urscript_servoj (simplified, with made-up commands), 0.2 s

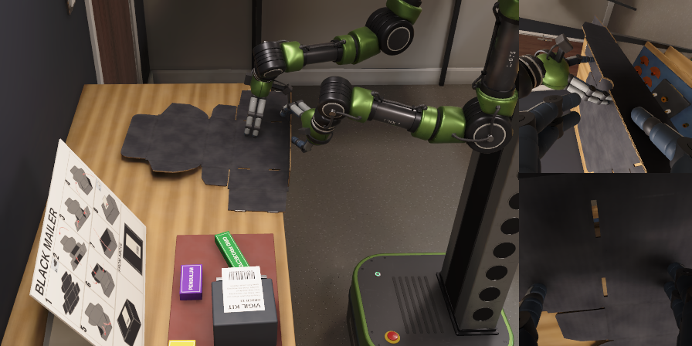R joints -20 18 75 -40 -99 -66, 586 -124 917, 20 0 -98, 8 100 2, 126, tips 0 -76 145, 12 76 146, -12 74 147. L joints -8 -6 110 17 -90 -50, 492 35 995, 43 -76 -49, -24 42 -87, 56, tips 0 38 146, 12 -35 147, -12 -35 147. Torso joints 758. Base. Camera 641 1461 1974, -4 -78 -62, -100 4 1
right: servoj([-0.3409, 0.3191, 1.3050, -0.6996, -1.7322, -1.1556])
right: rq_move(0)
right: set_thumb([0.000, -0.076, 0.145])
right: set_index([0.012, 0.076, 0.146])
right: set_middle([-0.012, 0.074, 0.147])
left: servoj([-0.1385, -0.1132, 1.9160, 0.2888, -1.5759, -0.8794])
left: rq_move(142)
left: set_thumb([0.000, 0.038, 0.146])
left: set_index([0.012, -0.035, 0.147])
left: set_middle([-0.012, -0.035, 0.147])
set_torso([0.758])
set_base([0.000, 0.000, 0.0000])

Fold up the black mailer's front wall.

right: servoj([-0.3476, 0.3223, 1.2674, -0.7127, -1.7151, -1.1356])
right: rq_move(15)
right: set_thumb([0.000, -0.075, 0.146])
right: set_index([0.012, 0.070, 0.148])
left: servoj([-0.1443, 0.0007, 1.7739, 0.2677, -1.5534, -0.8660])
left: rq_move(153)
left: set_thumb([0.000, 0.032, 0.146])
left: set_index([0.012, -0.036, 0.147])
left: set_middle([-0.012, -0.036, 0.147])
set_base([0.000, 0.000, -0.0002])
